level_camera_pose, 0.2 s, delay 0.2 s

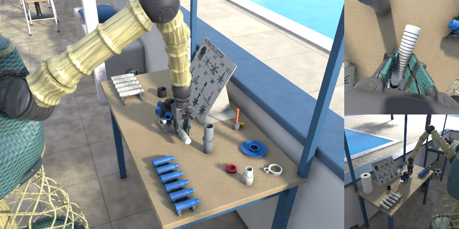R 29 912 1183, 0 100 0, -93 0 -37, 27. Base. Camera 1775, -1 57 82, 100 2 0
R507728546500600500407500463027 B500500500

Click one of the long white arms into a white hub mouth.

R505728550500600500407500463000
